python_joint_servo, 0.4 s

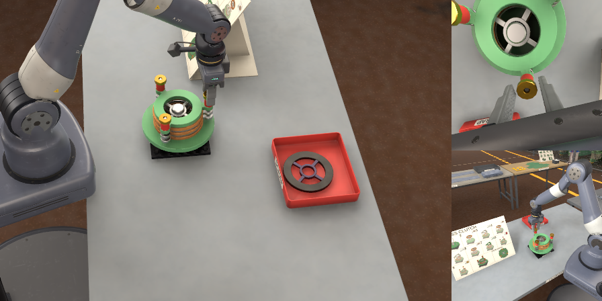R joints -1 36 94 -1 50 -165, 491 7 945, 0 -1 -100, 24 97 -1, 38. Torso joints 541. Base. Camera -95 -1137 2277, 31 56 -77, 90 -44 5
arm.servo_j([-0.019, 0.635, 1.634, -0.010, 0.869, -2.878])
arm.gripper.move(0.038)
torso.move(0.541)
base.move(0.000, 0.000, 0.000)

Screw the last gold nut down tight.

arm.servo_j([-0.014, 0.635, 1.637, 0.000, 0.863, -2.889])
arm.gripper.move(0.000)
